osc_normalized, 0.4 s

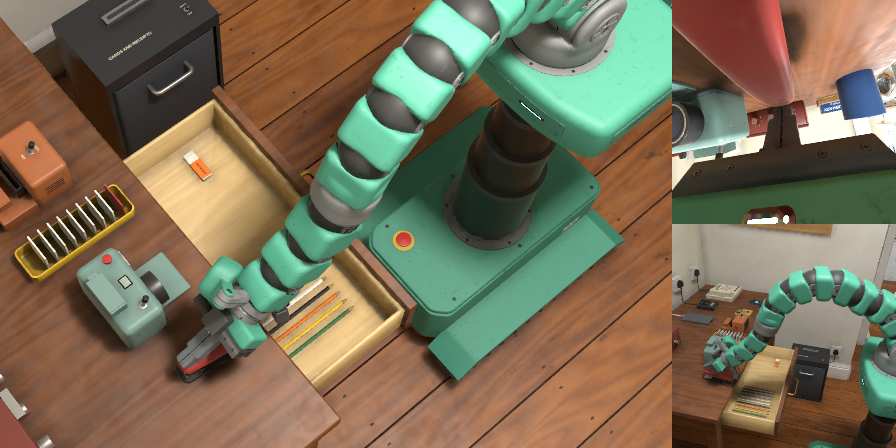R 789 19 187, 81 -8 -58, 10 99 1, 0. Camera 1006 488 1838, -30 -28 -91, -76 65 5

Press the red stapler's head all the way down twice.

[0.006, 0.003, 0.029, 0.000, 0.000, 0.000, 0.91]
